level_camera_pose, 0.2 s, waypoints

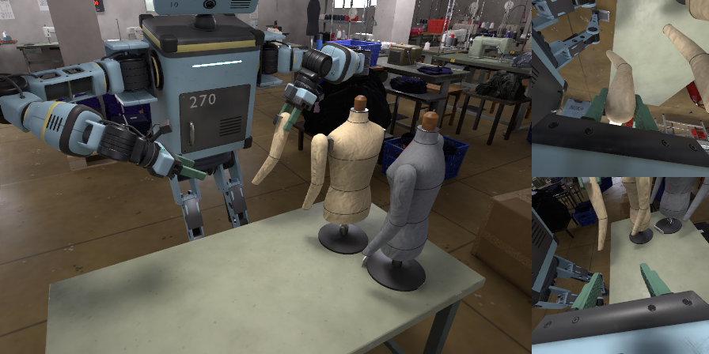R -190 399 799, 69 55 47, 54 4 -84, 68. L 55 347 1009, -48 85 -23, 43 0 -90, 43. Base. Camera 733, 0 47 88, 100 0 0
R452600450569555547554504416068 L514587502452585477543500410043 B500500500

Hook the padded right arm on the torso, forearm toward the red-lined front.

L527585509458588480543501410033
